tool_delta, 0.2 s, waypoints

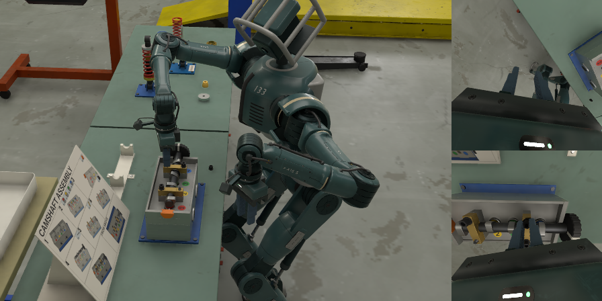R -169 1073 1565, 0 100 -1, -20 1 98, 12. L 73 987 1196, 0 100 0, -57 0 82, 33. Base. Camera 1229, 1 55 84, 100 -2 0

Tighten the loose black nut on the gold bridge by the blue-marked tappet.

R500500500500500556488 L500500500 B500500500
